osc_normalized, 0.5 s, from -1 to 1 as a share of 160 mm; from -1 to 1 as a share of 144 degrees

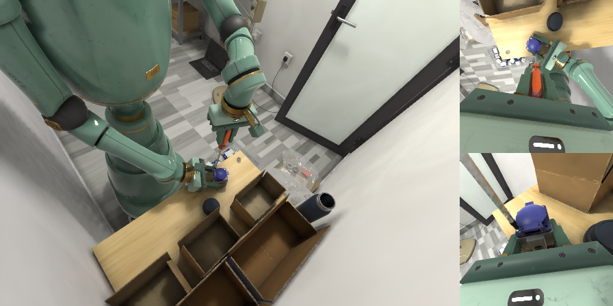R 441 -53 769, 75 52 -41, 57 -82 -1, 51. L 417 -50 995, -1 0 -100, -68 -73 1, 23. Base. Camera 504 -407 1461, -9 57 -82, 88 43 20

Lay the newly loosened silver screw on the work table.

[-0.049, -0.028, 0.016, 0.000, 0.000, 0.000, -0.35, -0.032, -0.094, 0.150, -0.001, 0.000, -0.068, 1.00, 0.000, 0.000, 0.000]
